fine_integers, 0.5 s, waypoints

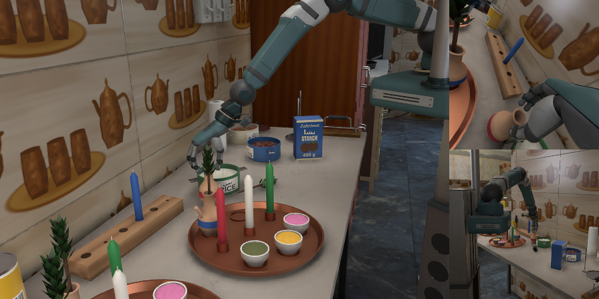R 331 633 119, 0 0 -100, 41 91 0, 41, tips 15 19 125, 24 75 125, 6 75 125. Base. Camera -613 1127 529, 82 -48 -32, -52 -85 -5
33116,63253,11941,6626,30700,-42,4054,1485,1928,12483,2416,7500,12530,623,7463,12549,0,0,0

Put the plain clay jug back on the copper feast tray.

33105,63150,10522,6625,30705,-37,2035,1499,3108,12483,2385,6500,12532,620,6463,12550,0,0,-2
